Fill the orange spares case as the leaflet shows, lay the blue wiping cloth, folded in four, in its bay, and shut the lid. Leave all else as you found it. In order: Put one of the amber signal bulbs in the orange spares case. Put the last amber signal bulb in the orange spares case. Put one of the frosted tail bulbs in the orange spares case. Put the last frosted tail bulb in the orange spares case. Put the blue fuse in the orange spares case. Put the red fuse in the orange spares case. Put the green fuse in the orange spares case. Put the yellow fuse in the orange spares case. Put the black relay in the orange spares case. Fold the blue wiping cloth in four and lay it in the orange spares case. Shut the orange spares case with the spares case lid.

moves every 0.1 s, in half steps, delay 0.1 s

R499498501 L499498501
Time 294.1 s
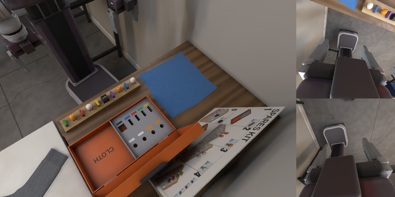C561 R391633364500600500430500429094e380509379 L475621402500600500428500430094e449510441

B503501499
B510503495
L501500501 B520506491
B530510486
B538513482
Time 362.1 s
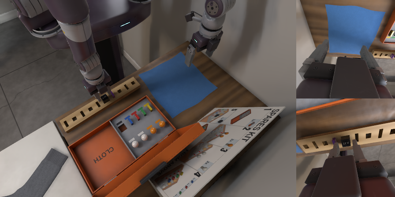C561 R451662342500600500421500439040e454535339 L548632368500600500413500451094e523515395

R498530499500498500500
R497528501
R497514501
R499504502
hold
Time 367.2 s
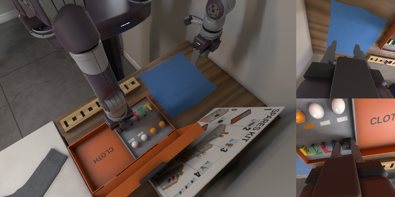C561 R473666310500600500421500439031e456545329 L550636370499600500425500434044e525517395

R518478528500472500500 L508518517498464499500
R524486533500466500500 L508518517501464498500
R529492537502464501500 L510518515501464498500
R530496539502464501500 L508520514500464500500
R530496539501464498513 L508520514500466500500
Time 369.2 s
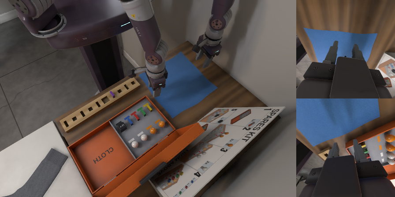C561 R506659348499600500538500408044e474541359 L561658386499600500548500412043e543533397

R522496530501472498500
R513498517501484498500 L497498501
hold
R497498501
R496498500500500500500
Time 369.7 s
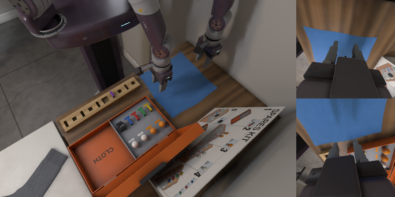C561 R510659353500600500553500415044e476542363 L562659386500600500553500415043e544534397

hold
R497500501 L496500502
R496512502 L492512505500498500500
R492528505500498500500 L488528509500496500500
R490542505500494500500 L484542511498496499500
R490550505 L483550513498496499500
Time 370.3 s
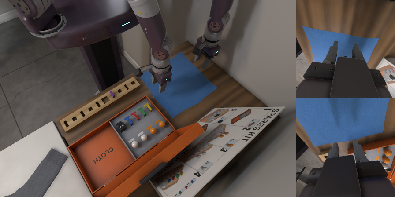C561 R509662354499600500553500415044e477544363 L561662387500600500554500416043e545537397

R491546504501496498500 L487544511500496500500
R493538503 L491536506
R495530501 L493530503
R495524501498500499500 L495524501
R497512501 L496512502
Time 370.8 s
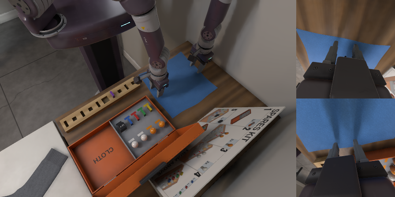C561 R508674355499600501556501417044e480553362 L558674389499600500556500417043e549547395

L497502501
hold
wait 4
L498498499
hold
hold
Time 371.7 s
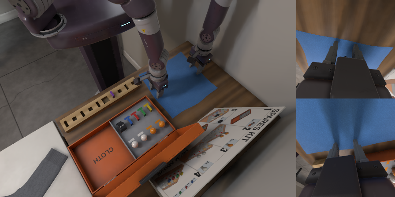C561 R508675355500600500556500417044e480554362 L558676389500600500556500417043e550549394

hold
R497500501
R497502501 L497500501
R497504501 L497502501
R498504499 L497504501
hold
R497500501
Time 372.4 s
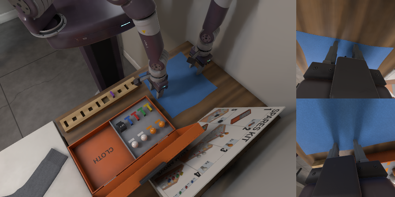C561 R508676354500600500556500417044e480555362 L558677389500600500556500417043e550550394

hold
hold
L497500501
R497502501 L497502501
hold
L497502501
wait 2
R497502501500500500495 L497502501500500500495
R497504501
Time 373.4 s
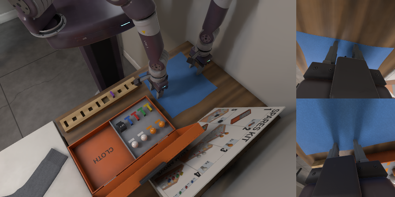C561 R508676354500600500556500417044e480555362 L558677389500600500556500417043e550550394

R497504501500500500495 L497502501500500500495
hold
R497502501500500500495 L497502501500500500495
hold
R497504501500500500495 L497504501500500500495
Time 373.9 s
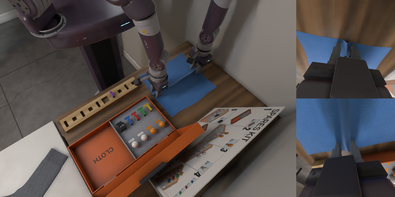C561 R508676354499600500556500417030e481556362 L558677389500600500556500417029e550550394

hold
R497504501500500500495 L497502501500500500495
hold
R497502501500500500495 L497502501500500500495
hold
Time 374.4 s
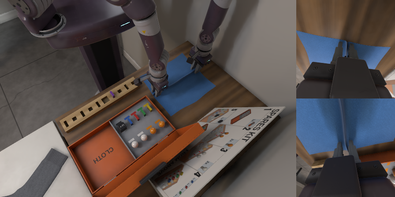C561 R508676354499600500556500417020e481556362 L558677389500600500556500417020e550550394

R497504501500500500495 L497502501500500500495
hold
R497504501500500500497 L497504501500500500497
hold
R496502502500498500497 L497502501502500501497
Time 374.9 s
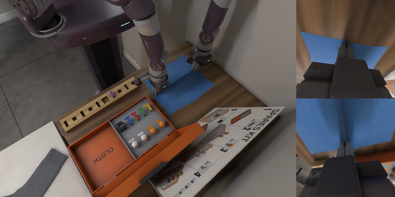C561 R508676354499600500556500417006e481556362 L558677389500600500556500417005e550550394

hold
R497504501 L497502501500502500500
hold
L497504501500500500500
R497504501501500498505 L497504501500500500505
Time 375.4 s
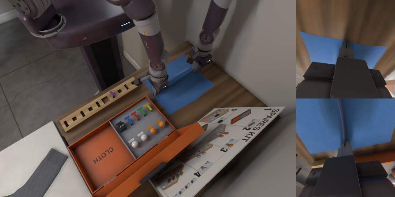C561 R508676354499600500556500417002e481556362 L558677389500600500555500417002e550550394

hold
hold
hold
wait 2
R495484501 L497484501
R496462502 L496460502
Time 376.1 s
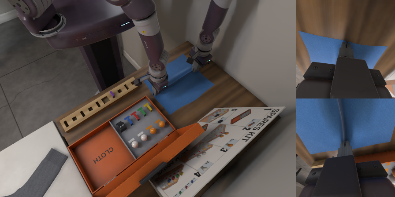C561 R508676354500600500556500417002e480556362 L558677389500600500555500417002e550550394

R497434505500502500500 L498434503
R492420509499504502500 L497420505500504500500
R488418523499510502500 L499416506500510500500
R486422538502516501500 L504422509502516501500
R482432552502522501500 L506434513502522501500
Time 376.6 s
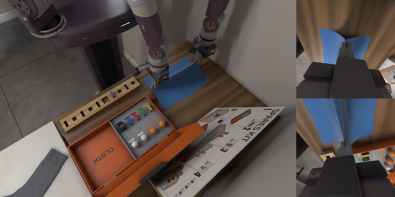C561 R507660357500600499553499415002e475541365 L558660390500600500553500415002e544535398

R479444565502526501500 L507444516502526501500
R479454574502530501500 L507452516500530500500
R479458576502532501500 L505458515500532500500
R481464570502528501500 L502462513500528500500
R486468562502524501500 L501468510502524501500
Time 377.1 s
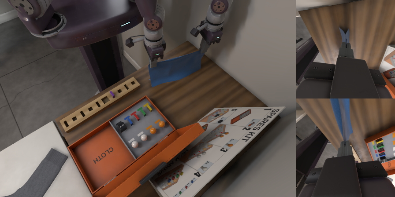C561 R503646374500600500531500405002e468527377 L560646393500600500530500405002e538523405

R490476548502520501500 L499476506502518501500
R492484533502514501500 L498484503500512500500
R494492517 L498492503500508500500
R496496507500502500500 L499496502
R497498501
